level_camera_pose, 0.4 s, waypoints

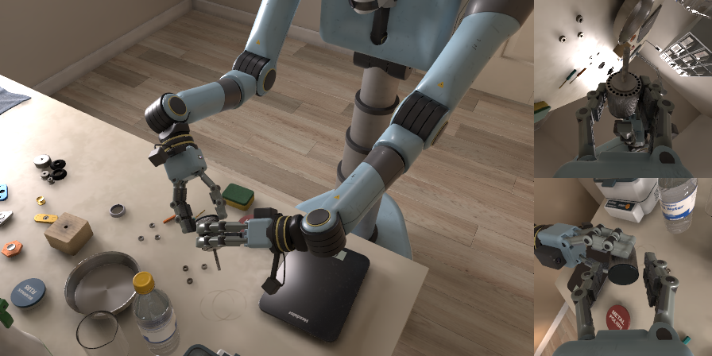R -119 677 562, 35 56 -75, -89 45 -9, 59. L -114 696 541, -91 34 23, -41 -77 -49, 43. Camera 835, 0 70 71, 100 0 0
R470669390535556425411545491059 L472674385409534523459423451043

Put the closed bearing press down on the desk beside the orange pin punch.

R471670389546574450414550496059 L472674385409534523459423451031
